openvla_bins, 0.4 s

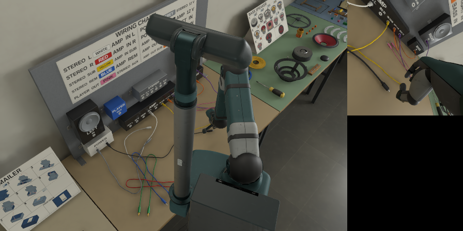R 211 40 1587, 18 49 85, -28 -80 53, 10, tips 17 29 107, 17 65 108, 7 43 74. Base. Camera 1326, 0 -64 -77

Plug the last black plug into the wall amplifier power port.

142 142 150 128 133 131 26 128 128 128 128 128 128 128 128 128 128 128 128
